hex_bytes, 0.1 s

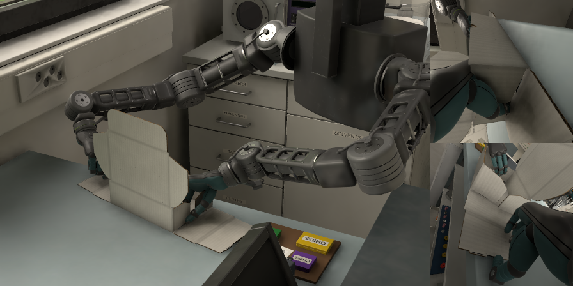R -331 857 1550, 1 98 -22, 52 -19 -84, 30, tips 16 16 107, 16 78 107, 6 44 74, -10 40 66. L -81 842 1327, -48 66 -58, 80 6 -60, 0, tips 16 -36 125, 20 -48 123, 4 -50 123, -12 -50 121. Base. Camera 859, 0 43 90, 100 1 0

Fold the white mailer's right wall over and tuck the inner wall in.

8028087FF7C47F4805B45800800800800800800800800800800800800800800800800800800FFF800800800800800800800800800800800800800800800
